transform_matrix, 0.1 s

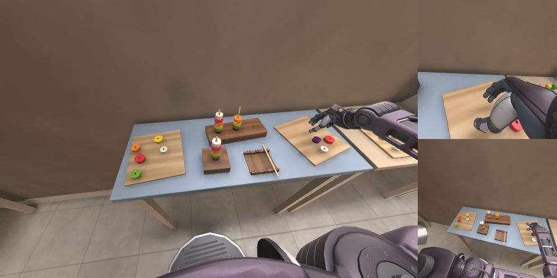R 442 -519 953, 25 28 -93, 75 -66 0, 40, tips 13 13 104, 20 66 106, 5 65 106, -8 34 56, -18 32 50. Base. Camera 126 -20 1354, 64 -13 -76, -20 -98 0
matrix: 0.610 0.751 0.252 0.442 0.695 -0.660 0.284 -0.519 0.379 0.002 -0.925 0.953; gripper: 0.040; thumb: 0.013 0.013 0.104; index: 0.020 0.066 0.106; middle: 0.005 0.065 0.106; ring: -0.008 0.034 0.056; little: -0.018 0.032 0.050
base: 0.000 0.000 0.000

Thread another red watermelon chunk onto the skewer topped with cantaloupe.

matrix: 0.663 0.697 0.273 0.424 0.645 -0.717 0.264 -0.569 0.380 0.001 -0.925 0.942; thumb: 0.013 0.013 0.105; ring: -0.008 0.034 0.055; little: -0.017 0.032 0.051
